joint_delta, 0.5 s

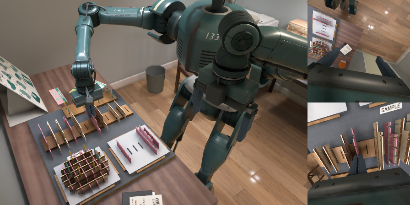R joints 95 52 -111 105 -92 72 -28, 445 -244 86, 0 0 -100, 99 -16 0, 2. L joints 133 57 -104 103 -63 107 -133, 395 284 383, 0 0 -100, 0 100 0, 110. Torso joints 391. Base. Camera 778 477 771, -53 -56 -64, -73 69 0

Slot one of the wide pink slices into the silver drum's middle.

R542511527520536552501498 B500500500
